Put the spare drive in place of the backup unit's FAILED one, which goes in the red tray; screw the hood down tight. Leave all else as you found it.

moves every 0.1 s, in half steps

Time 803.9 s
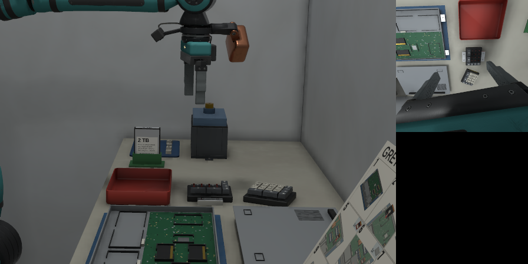C513 R500564620500600500478500598110

R498498501500500500460
R499498513500506500460
R501502530500516500460
R504506562500532500500
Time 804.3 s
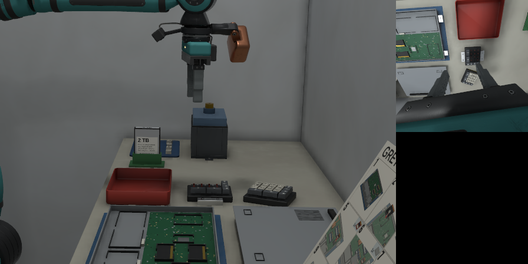C513 R500564623500600500483500599064

R506510592500548500500
R508512615500562500500
R510514629500570500500
R511514636500572500500
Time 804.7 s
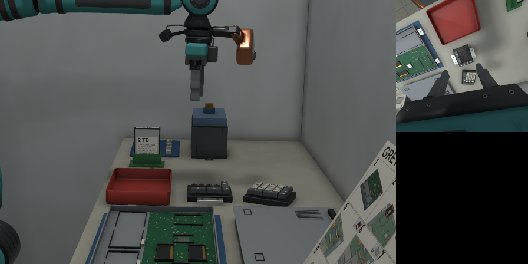C513 R502566641499600500518500598064

R510516640501574497500
R510516640501574497500
R510516638502574499500
R511516637502574499500
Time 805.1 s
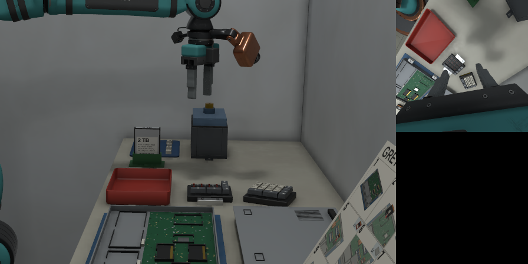C513 R503569661500600499552500586064

R512516639502576499500
R510516640502576499500
R510514640502574499500
R511516637502574499500
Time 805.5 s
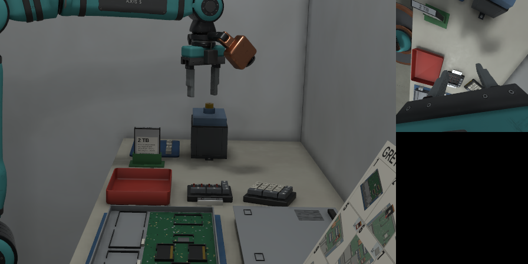C513 R505572687501600500585500552064

R511514637502574499500
R511516637501574502500
R511514637501574502500
R511516637501574502500
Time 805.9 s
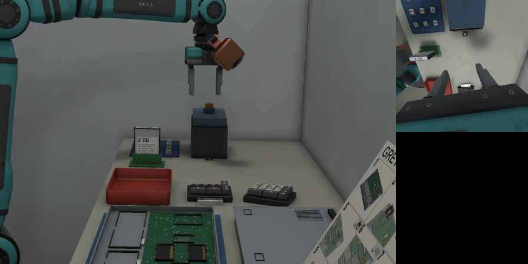C513 R507575709500600499599500512064

R511516637502576499500
R510516638502576499500
R511516637502574499500
R512514633502572499500
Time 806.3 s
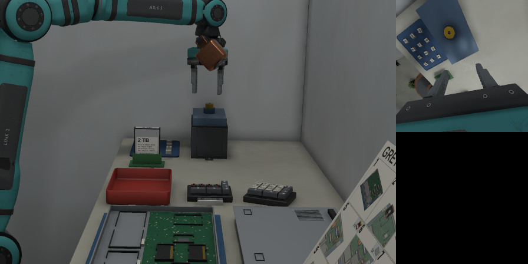C513 R509578732501600499595499470064

R512514624502568499500
R508512601503556501500
R506508576503542501500
R502504549503528501500
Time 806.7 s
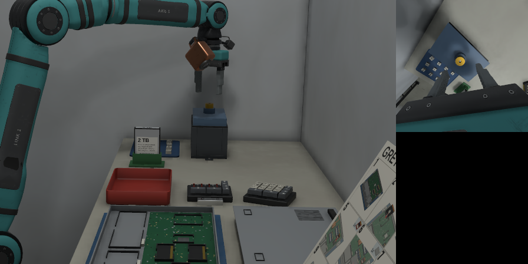C513 R511580749500600500581499442064

R502500528502516499500
R499498513500508500500
R498498505500504500500
R498498501
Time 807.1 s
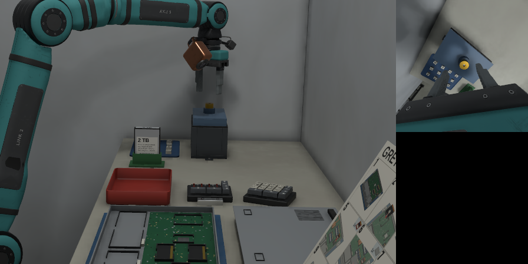C513 R511580752500600500578499437064

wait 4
R498494496
R498494495
hold
hold
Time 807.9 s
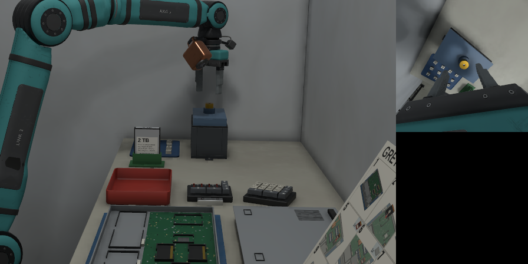C513 R511580752500600500578499437064

hold
R501510493500502500482
R503526488
R503542488500504500500
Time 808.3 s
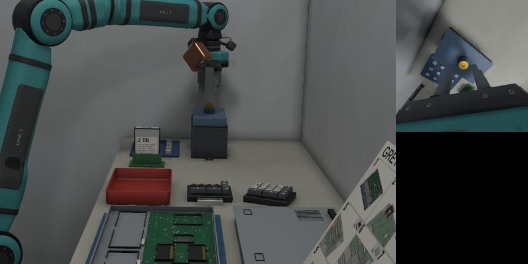C513 R511582751500600500578499437046

R500550491
R498544496
R498532496
R499518498
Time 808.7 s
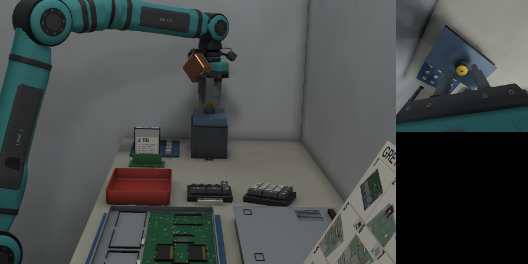C513 R511590750500600500577500436046

R499508498
hold
hold
R498498496502500499460
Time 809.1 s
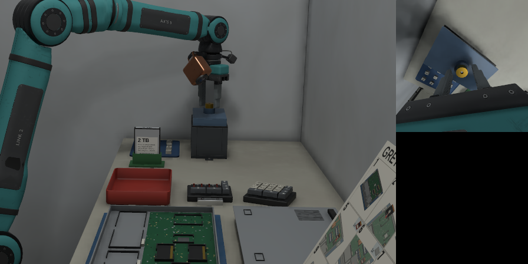C513 R511591750500600499577499436046

R498498496502500499460
R498498496500500500460
R499496498500500500475
hold
hold
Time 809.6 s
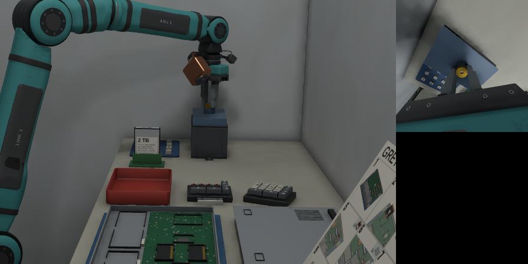C513 R511591750500600500577500436025

R499496498500484500500
R499496498500462500500
R499496498500424500500
R499496498500390500500
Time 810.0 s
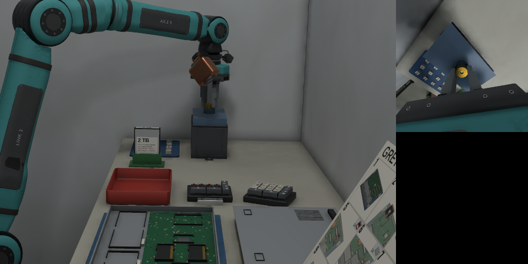C513 R511591750500600500591500458025

R499496498500368500500
R499496498500358500500
R499496498500354500500
R499496498500354500500
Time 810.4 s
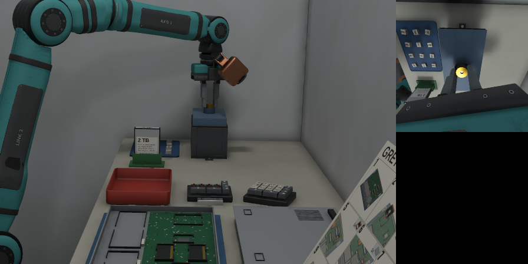C513 R511591750500600500597500526025

R499496498500354500500
R499498498500354500500
R499498498500354500500
R499498498500354500500
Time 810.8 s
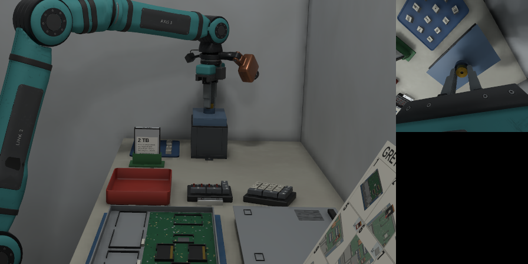C513 R512591750500600500546500589025

R497496499500354500500
R497496499500354500500
R497494499500354500500
R497494499500354500500
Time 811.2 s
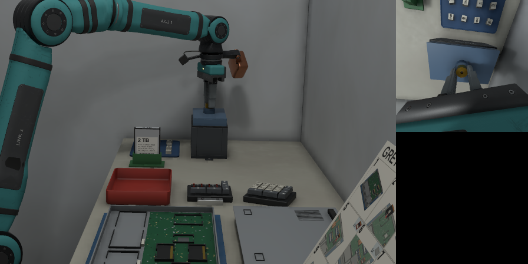C513 R512591751500600500456500590025

R497494499500354500500
R497492499500354500500
R497492499499354498500
R497492499499352498500
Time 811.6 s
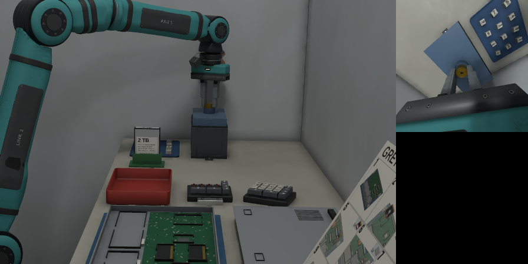C513 R511591751500600500404500527025

R497492497500352500500
R497492497500354500500
R497492497500354500500
R497492497500354500500
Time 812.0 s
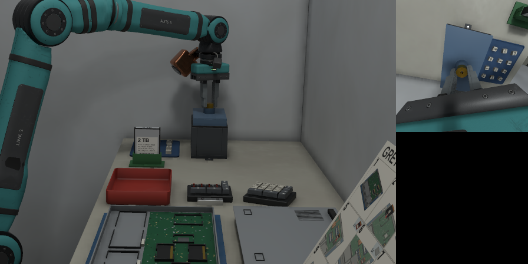C513 R511591751500600500410500456025

R497492497500354500500
R497494497500354500500
R498494496500354500500
R498494496499356498500
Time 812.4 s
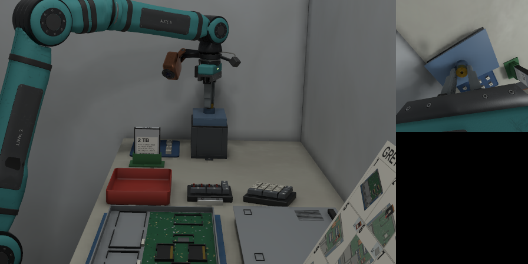C513 R511591750500600500482500402025

R498494496499364498500
R498494496499380498500
R498494496500418500500
R498494496500456500500
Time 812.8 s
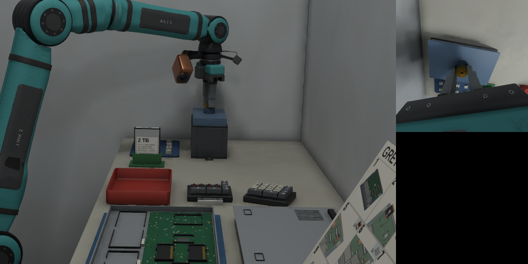C513 R511591750500600500543500410025

hold
hold
hold
hold
R499496498500516500511
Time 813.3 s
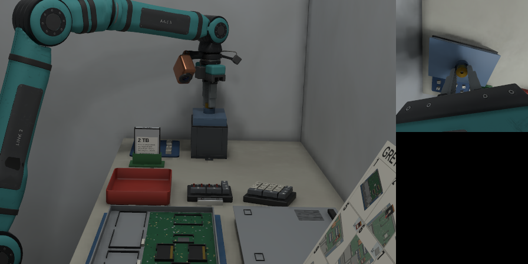C513 R511591750500600500547500411025

R499498498500538500500
R500500500500576500500
R500502500500608500500
R499500498500632500500
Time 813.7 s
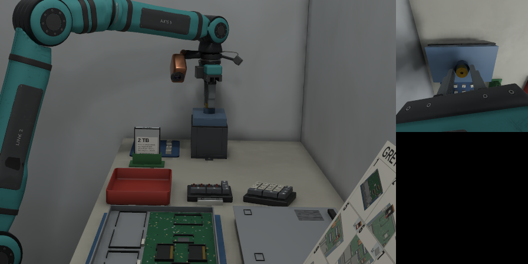C513 R511591750500600500514500401036

R499498498500642500500
R498496496500646500500
R499496498502646499500
R499496498502646499500
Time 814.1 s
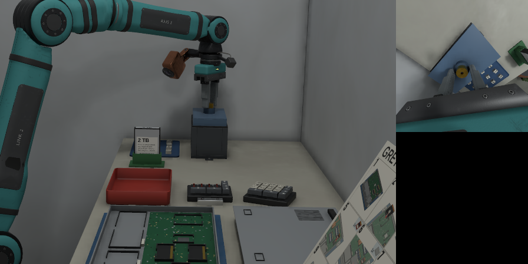C513 R511591750500600499437500422036

R499498498502646499500
R498498496502646499500
R497498497502646499500
R497496497502646499500
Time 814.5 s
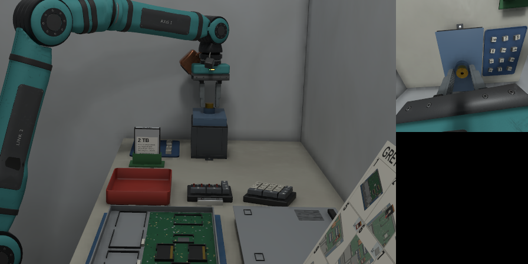C513 R511591750500600500400500494036

R497496499502646499500
R499496498500646500500
R499498498500646500500
R499498498500646500500
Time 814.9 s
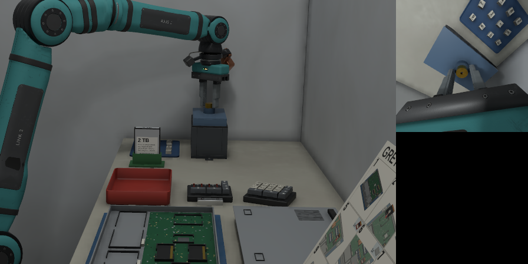C513 R511591750500600500422500562036

R499498498502646499500
R498496496499646498500
R498496496499646498500
R497496499500646500500
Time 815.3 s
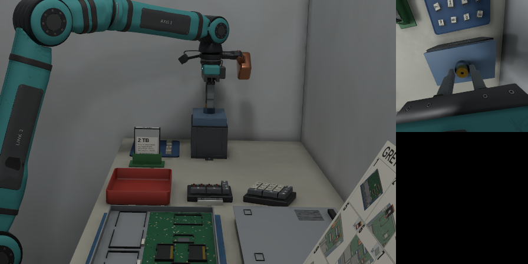C513 R511591750500600500504500600036

R497498499500646500500
R497498499500646500500
R499498498500646500500
R499496498500646500500
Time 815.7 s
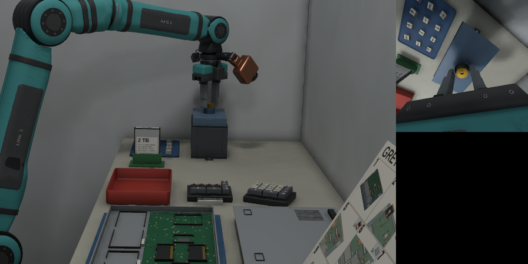C513 R511591750500600500576500564036

R499496498500646500500
R498496496500646500500
R499498498500646500500
R499498498500636500500
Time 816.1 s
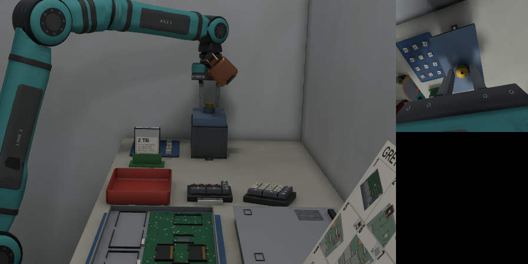C513 R511591750501600500599500487036

R499498498500620500500
R498496496500582500500
R497496497
hold
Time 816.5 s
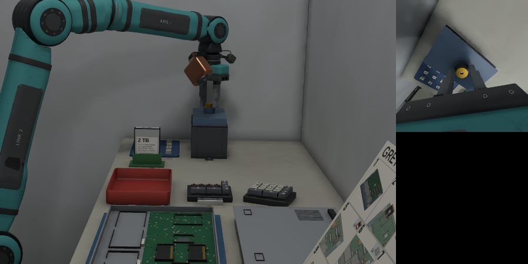C513 R511591750501600500578499437036

R499498498501504502464
R499498498
hold
hold
R499496498500496500500
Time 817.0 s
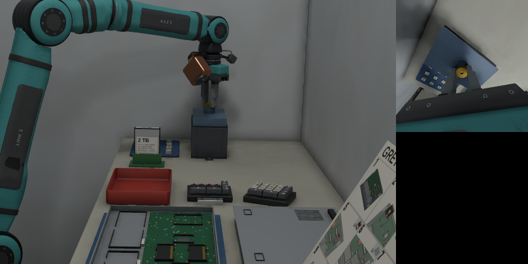C513 R511591750500600500577500436023

R499494498500482500500
R499492498500462500500
R499490498500426500500
R499490498500392500500
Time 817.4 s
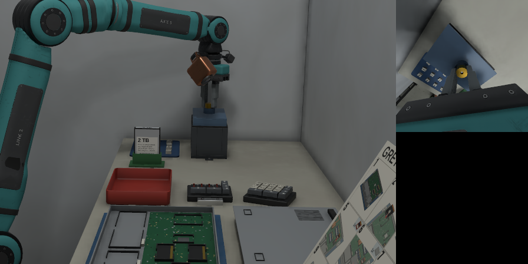C513 R511591750500600500587500451023

R499490498500368500500
R499490498500356500500
R497490499500354500500
R497492499500352500500
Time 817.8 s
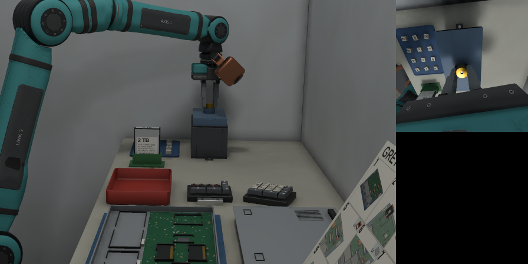C513 R511591750500600500599500515023

R497492499500354500500
R497492499500354500500
R497492499500354500500
R497492499500354500500
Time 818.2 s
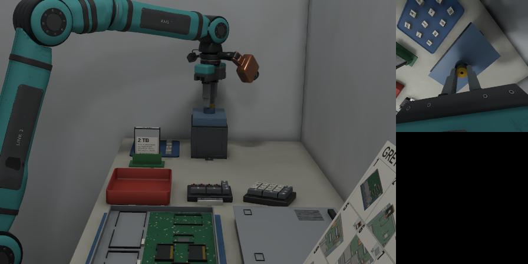C513 R512591750500600500546500589023

R497492499500354500500
R497492497500354500500
R497492497500352500500
R497492497500352500500
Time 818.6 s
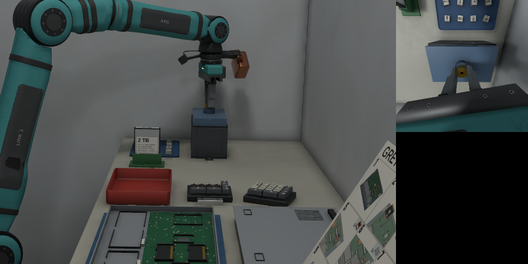C513 R512591750500600500465500594023

R497492497500354500500
R497492497500354500500
R497492497500354500500
R497492497500354500500
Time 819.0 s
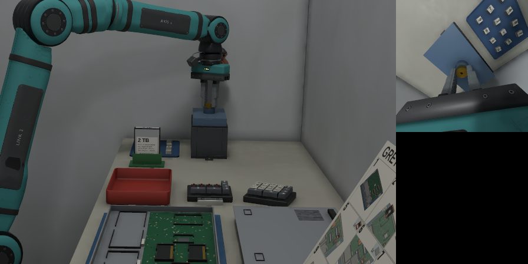C513 R511591751500600500407500537023

R498492496500354500500
R498492496500354500500
R498492496499354498500
R498492496499354498500
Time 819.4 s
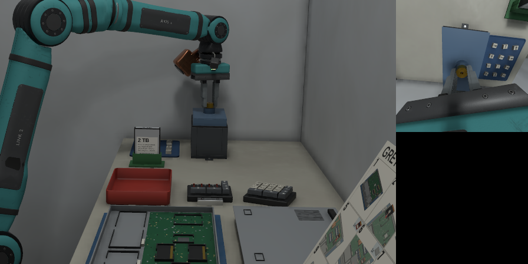C513 R511591751500600500406500466023

R498492496499354498500
R499492498499354498500
R499492498499354498500
R499492498499354498500
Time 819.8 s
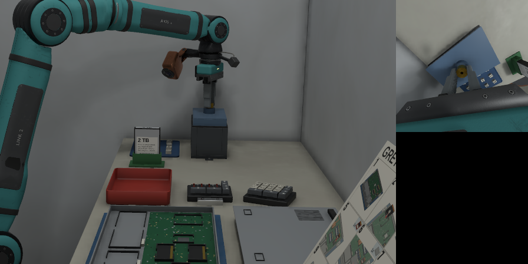C513 R511591750500600500472500404023

R499492498499364498500
R499492498499380498500
R499492498499418498500
hold
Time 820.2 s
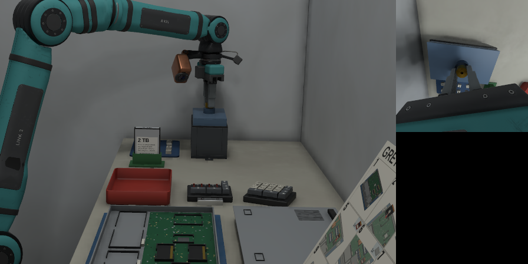C513 R511591750500600500540500408023

hold
hold
hold
hold
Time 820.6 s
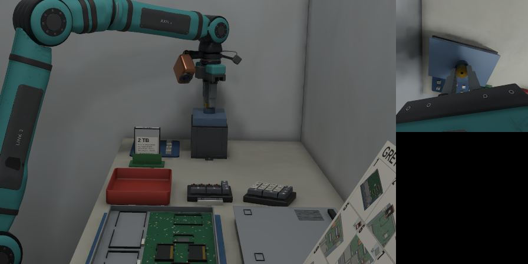C513 R511591750500600500546500411023

R499494498500516500513
R499496498500538500500
R499500498500576500500
R499502498499610498500
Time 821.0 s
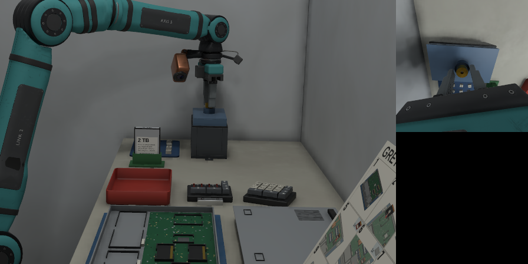C513 R511590750500600500522500403036

R498500496499632498500
R498498496502642499500
R498498496502644499500
R499498498502646499500
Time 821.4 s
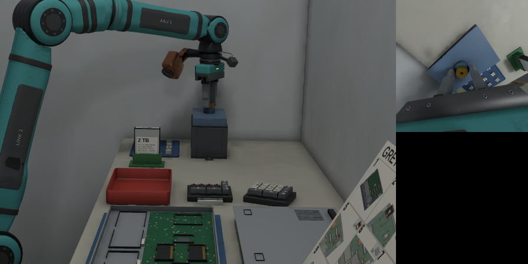C513 R511591750500600500455500411036

R499498498502646499500
R499498498502646499500
R498496496502646499500
R497496497502646499500
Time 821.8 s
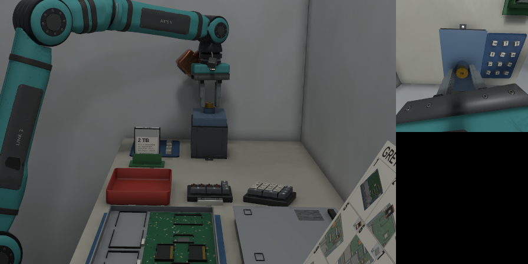C513 R512591750500600500404500473036

R497496499502646499500
R497496499502646499500
R499498498502646499500
R499498498502648499500
